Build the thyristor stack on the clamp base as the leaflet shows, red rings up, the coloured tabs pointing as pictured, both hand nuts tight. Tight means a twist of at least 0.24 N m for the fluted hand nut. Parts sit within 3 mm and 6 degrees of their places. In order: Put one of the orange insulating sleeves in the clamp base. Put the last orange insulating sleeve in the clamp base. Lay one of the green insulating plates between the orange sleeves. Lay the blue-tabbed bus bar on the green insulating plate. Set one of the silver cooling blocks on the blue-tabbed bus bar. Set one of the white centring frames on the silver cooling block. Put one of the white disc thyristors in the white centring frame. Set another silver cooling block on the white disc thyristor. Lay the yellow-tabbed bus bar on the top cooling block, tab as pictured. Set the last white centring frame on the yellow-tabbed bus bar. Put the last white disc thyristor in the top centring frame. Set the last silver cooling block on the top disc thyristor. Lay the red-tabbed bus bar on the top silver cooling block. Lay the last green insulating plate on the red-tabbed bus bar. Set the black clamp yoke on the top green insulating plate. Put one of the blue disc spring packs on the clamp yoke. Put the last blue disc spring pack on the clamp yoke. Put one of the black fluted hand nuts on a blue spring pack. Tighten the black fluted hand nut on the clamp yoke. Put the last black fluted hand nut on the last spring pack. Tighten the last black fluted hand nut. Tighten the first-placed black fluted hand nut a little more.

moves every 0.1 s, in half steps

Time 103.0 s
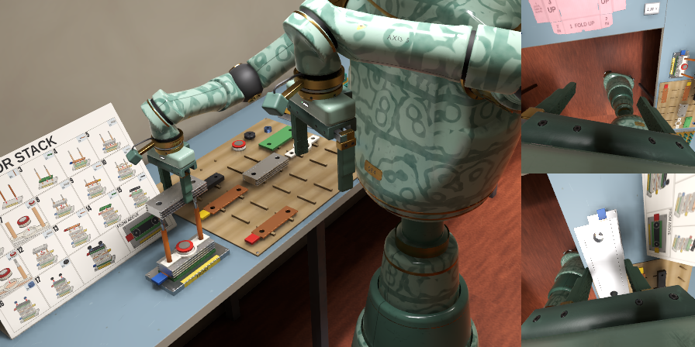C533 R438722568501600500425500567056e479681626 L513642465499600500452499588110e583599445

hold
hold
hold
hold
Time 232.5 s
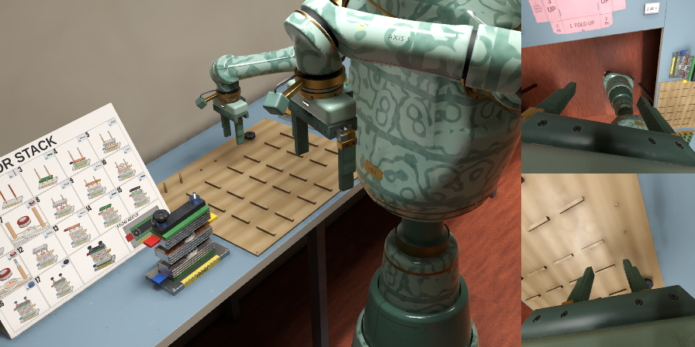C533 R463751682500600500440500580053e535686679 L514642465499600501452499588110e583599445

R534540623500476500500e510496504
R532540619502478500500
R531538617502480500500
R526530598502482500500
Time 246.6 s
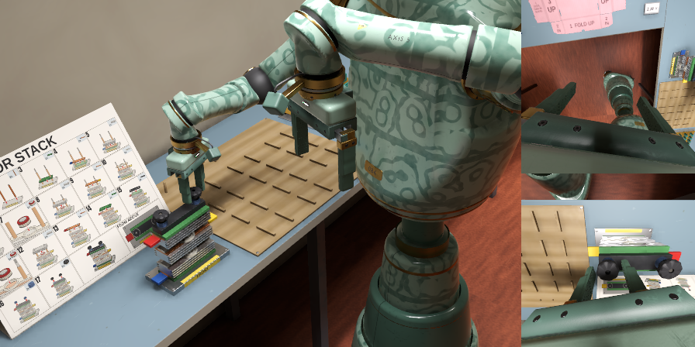C533 R445728577498600500461499408048e487688636 L514642465499600500452499588110e583599445

R500498500500384500500
R502498500500384500500e505508495
R502498500500384500500
R502500498500386500500
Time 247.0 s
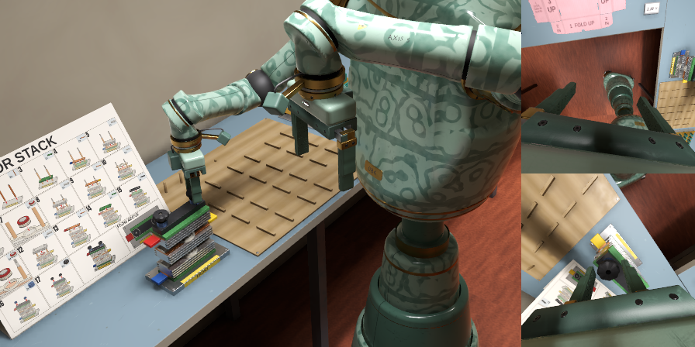C533 R445728577499600498544499410048e488690635 L514642465499600500452499588110e583599445

R500500500500386500500e503504492
R500500500500384498500
R502500500500392500500
R500498500500432500500e503504496
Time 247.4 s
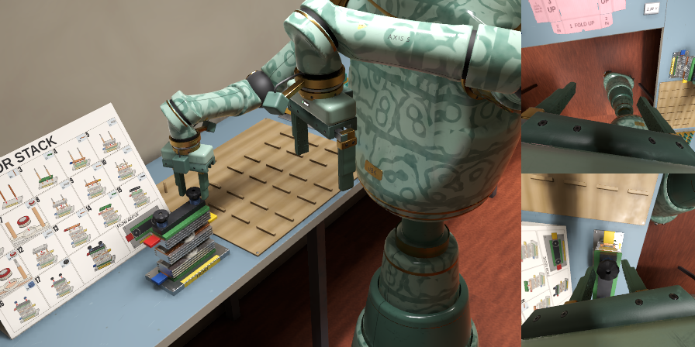C533 R445728577500600498596499471048e488690634 L514642465499600500452499588110e583599445

R500498502500482500460
R500500500500544500460
R502500500500590500460
R500500502502614502490e499498504
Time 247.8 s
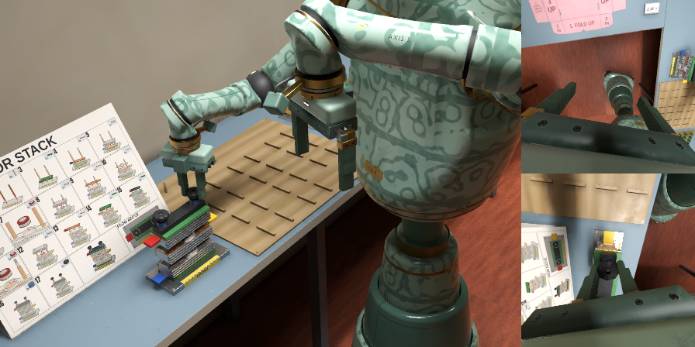C533 R445728577500600498587499451033e488690634 L514642465499600500452499588110e583599445

R500500502502618502490
R500500502500616502490
R500500502500616500500e498496502
R500500502500618500500
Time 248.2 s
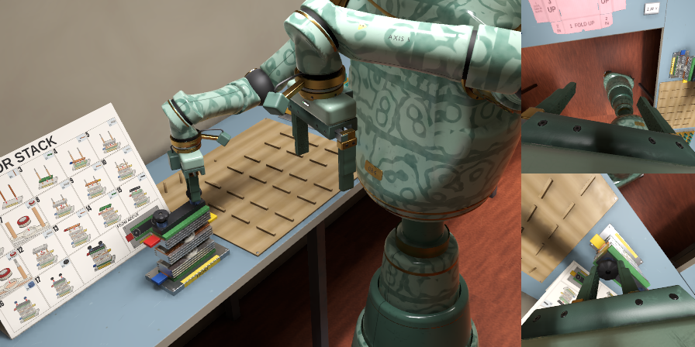C533 R445728577499600499520499402033e488689635 L514642465499600500452499588110e583599445

R500500502502616500500
R500500502502618500500e496496499
R500500502502618502500
R500500502502618502500
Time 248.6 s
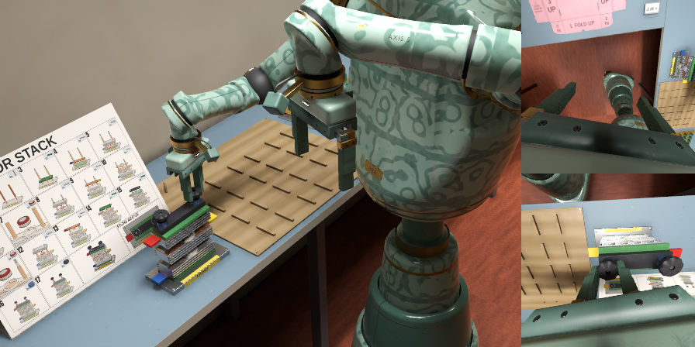C533 R445728577498600500439499421033e487688635 L514642465499600500452499588110e583599445

R500500502500618500500e494494501
R500500502500618500500
R500500500502618502500
R500500500502618502500e494494501
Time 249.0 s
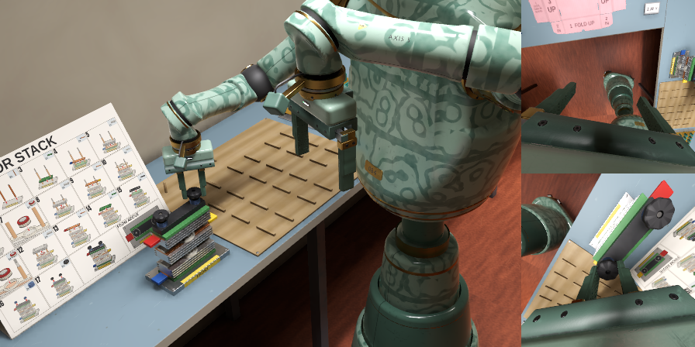C533 R445728577500600501400500494033e485686636 L514642465499600500452499588110e583599445

R500500500500616502500
R500500502502616502500
R500500502502616502500e497494504
R500500502502616502500
